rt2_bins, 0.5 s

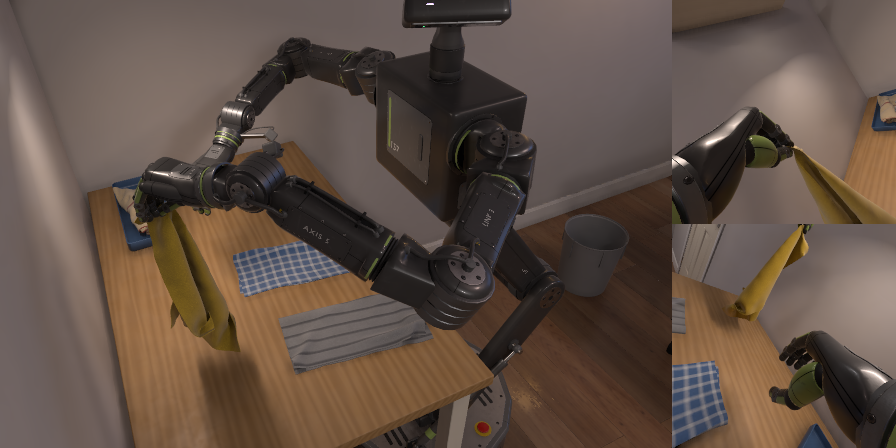R 474 -218 953, 28 24 -93, 69 62 37, 44, tips 15 18 124, 21 77 126, 4 77 126, -12 76 122, -28 78 109. L 598 70 1172, 38 -43 -82, -55 61 -57, 0, tips 14 -43 125, 22 -53 126, 4 -47 124, -13 -48 121, -28 -49 109. Base. Camera 633 844 1672, -32 -73 -60, -91 42 -4

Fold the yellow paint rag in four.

0 128 128 128 128 128 128 138 128 128 128 128 128 128 128 128 128 128 128 128 128 128 128 128 128 128 128 128 128 255 128 128 128 128 128 128 128 128 128 128 128 128 128 128 128 128 128 128
